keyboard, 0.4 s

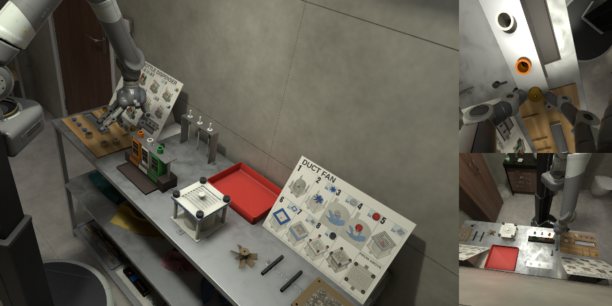R -298 806 1277, 0 100 0, -92 0 -39, 30, tips 0 -28 176, 30 125 157, 0 26 178, -30 125 157. Base. Camera 978, 7 57 82, 99 -13 0

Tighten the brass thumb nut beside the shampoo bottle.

> x9 thumb 0 5 0 middle 0 -4 0
